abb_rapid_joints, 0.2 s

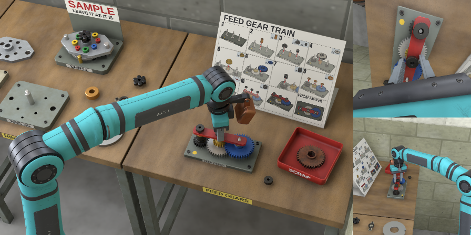R joints 39 5 95 0 80 24, 558 -410 96, 0 0 -100, 89 45 0, 35. Camera -524 -809 1565, 57 29 -77, 36 -93 -8
MoveAbsJ [39.5,4.6,95.0,-0.1,80.3,23.5], vmax, fine, tool0;
g_MoveTo 35.1;

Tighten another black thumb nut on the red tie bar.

MoveAbsJ [39.4,4.7,94.9,-0.1,80.3,-10.9], vmax, fine, tool0;
